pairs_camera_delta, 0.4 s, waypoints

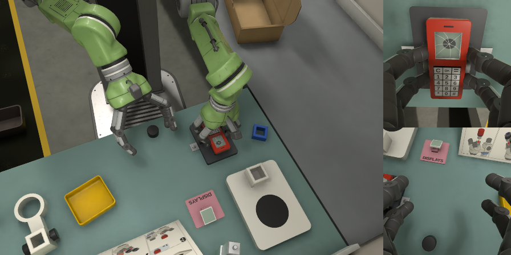R -95 19 701, 37 85 37, -81 49 -31, 90, tips 18 -53 146, 18 53 146, -18 53 146, -18 -53 146. L 64 14 847, -5 48 87, -91 33 -24, 39, tips 18 28 146, 18 -28 146, -18 -28 146, -18 28 146. Base. Camera 792, 5 -48 -88

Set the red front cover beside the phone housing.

R: position x=+0 y=+0 z=+0 grip=+1 thumb thumb_x=+0 thumb_y=+0 thumb_z=+0 index index_x=+0 index_y=+0 index_z=+0 middle middle_x=+0 middle_y=+0 middle_z=+0 ring ring_x=+0 ring_y=+0 ring_z=+0 | L: position x=+1 y=-7 z=-14 grip=-15 thumb thumb_x=+0 thumb_y=-25 thumb_z=-10 index index_x=+0 index_y=+34 index_z=-15 middle middle_x=+0 middle_y=+35 middle_z=-15 ring ring_x=+0 ring_y=-35 ring_z=-15 | base forward=+0 left=+0 turn_left=+0.0
